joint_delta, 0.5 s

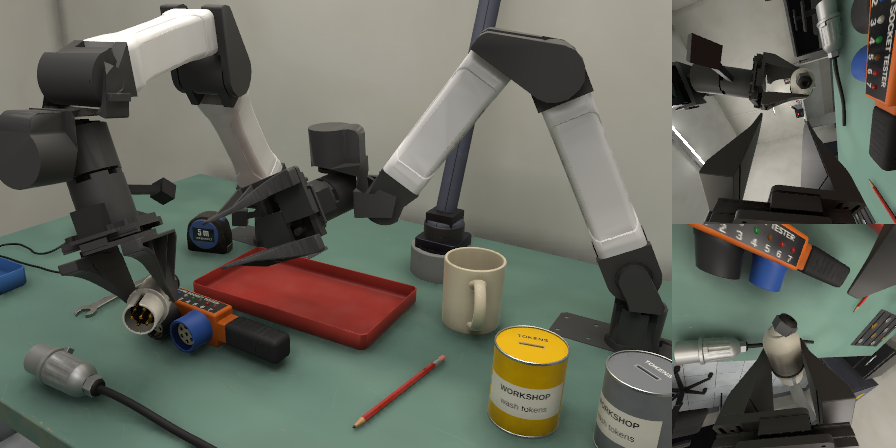R joints 15 36 62 73 68 -15, 453 -139 104, 5 40 -91, -54 78 32, 39. L joints 70 26 120 -53 158 66, 364 -120 143, 100 -4 -2, 0 45 -89, 54. Camera 870 395 438, -77 -53 -36, -57 82 0

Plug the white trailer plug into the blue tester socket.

R499447555462530698490 L501501498505505514500
